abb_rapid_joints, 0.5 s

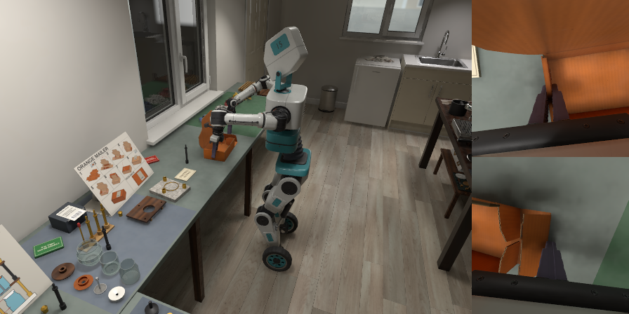R joints 87 51 -109 98 -85 58 -135, 457 -213 20, 1 25 -97, -3 -97 -25, 0. L joints 96 23 -118 100 -99 62 -102, 467 89 35, 16 0 -99, -3 -100 -1, 9. Torso joints 355. Base. Camera -145 1741 1064, 23 -83 -51, -96 -28 1
T_ROB_R: MoveAbsJ [86.6,51.4,-109.5,98.4,-84.7,57.8,-134.7], vmax, fine, tool0;
T_ROB_R: g_MoveTo 0.0;
T_ROB_L: MoveAbsJ [95.8,22.9,-117.7,100.0,-98.7,62.1,-101.8], vmax, fine, tool0;
T_ROB_L: g_MoveTo 8.9;
Set_torso [354.8];
Set_base [0.0,0.0,0.0];

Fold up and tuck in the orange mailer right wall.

T_ROB_R: MoveAbsJ [88.2,54.8,-107.5,106.3,-88.2,53.3,-128.5], vmax, fine, tool0;
T_ROB_L: MoveAbsJ [94.1,22.4,-118.3,98.3,-99.0,60.6,-102.8], vmax, fine, tool0;
T_ROB_L: g_MoveTo 0.1;
Set_torso [353.6];
Set_base [0.0,0.2,0.0];
